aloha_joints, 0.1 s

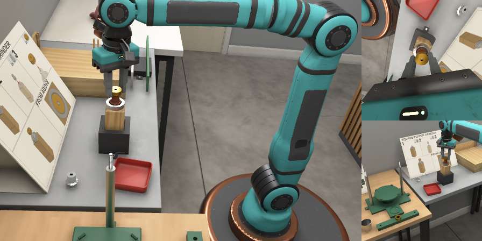R joints -1 -3 95 0 88 59, 625 14 190, 0 0 -100, 85 53 0, 31. Camera 643 882 724, -19 -79 -58, -98 15 12
[-0.024, -0.054, 1.653, 0.003, 1.543, 1.033, 0.29]

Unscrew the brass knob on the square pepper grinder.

[-0.025, -0.055, 1.652, 0.003, 1.541, 0.450, 0.00]
